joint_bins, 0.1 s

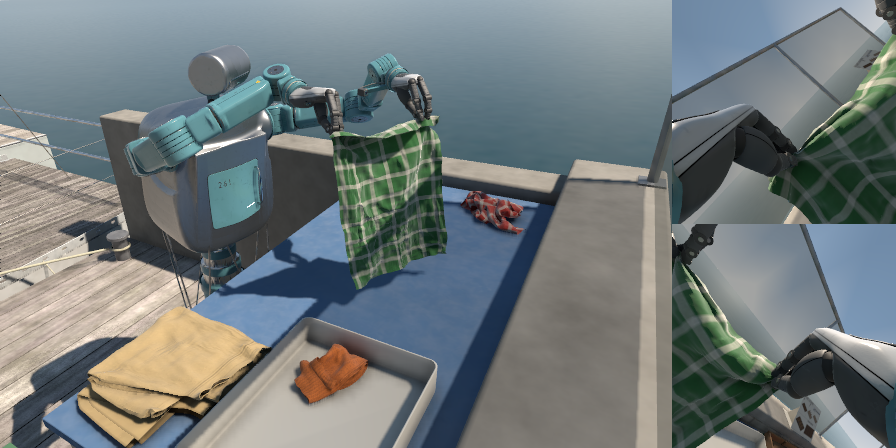R joints 122 17 -77 89 32 -93 63, 649 -82 454, 62 -22 -75, 77 -1 64, 0, tips 15 40 124, 22 51 126, 3 47 124. L joints 109 32 -62 74 63 -48 17, 728 147 454, 62 -23 -75, -66 36 -66, 0, tips 14 -37 124, 22 -49 125, 5 -49 125. Torso joints 232. Base. Camera 1313 -856 752, -58 67 -46, 76 65 -3

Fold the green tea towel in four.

130 128 128 124 127 131 126 0 128 128 128 128 128 128 128 128 128 132 124 126 121 130 130 126 0 128 128 128 128 128 128 128 128 128 127 128 128 128
